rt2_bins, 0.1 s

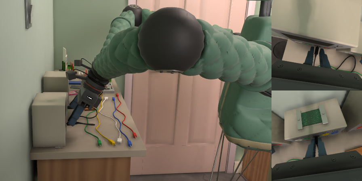R 725 120 57, 59 17 -79, 29 -96 1, 9. L 677 283 56, 48 15 -87, 29 -96 0, 18. Camera 356 1297 448, 11 -96 -26, -99 -13 5

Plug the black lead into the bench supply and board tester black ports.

0 128 128 128 128 128 128 244 124 127 127 128 128 128 213
